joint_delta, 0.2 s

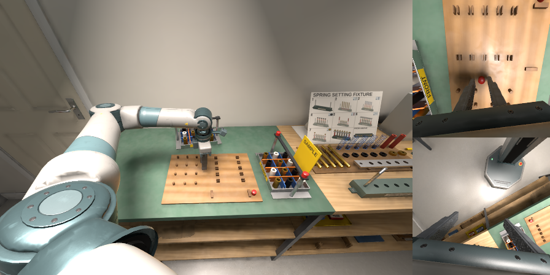R joints 123 56 -95 124 -62 98 -111, 444 -275 329, 0 0 -100, 0 100 0, 128. L joints 71 64 -79 118 -101 88 11, 506 357 39, 0 0 -100, -68 -73 0, 34. Torso joints 727. Base. Head 37 39. Camera 123 52 604, 62 47 -63, 60 -80 0

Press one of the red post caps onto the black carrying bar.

L492499497498492493500500 B500500500
